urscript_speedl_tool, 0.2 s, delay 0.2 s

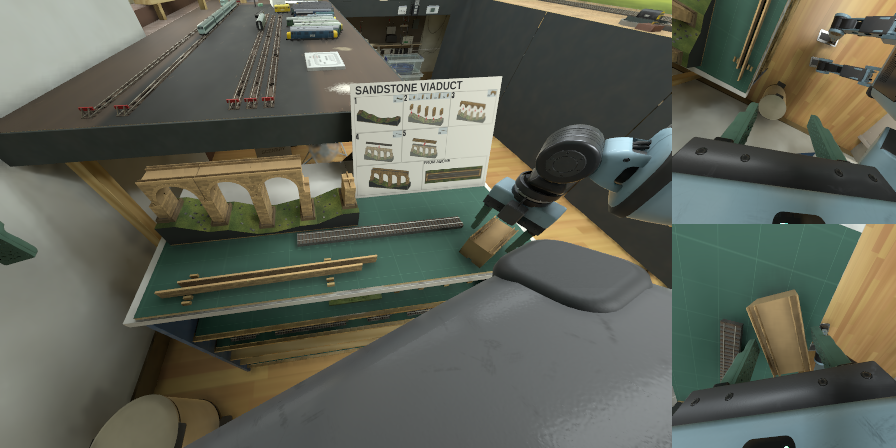R 357 404 307, -2 100 1, 59 1 -81, 73. L -253 155 66, -1 100 -1, 43 0 -90, 70. Base. Head -26 50. Camera 473, 0 77 64, 100 0 0

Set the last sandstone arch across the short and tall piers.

speedl(in_tool([0.000, 0.000, 0.000, -0.01, 0.02, 0.00]), a=5) # right
rq_move(86) # right
speedl(in_tool([0.000, 0.000, 0.000, 0.00, 0.00, 0.00]), a=5) # left
rq_move(94) # left
set_base([0.000, 0.000, 0.00])
set_head([0.00, 0.00])
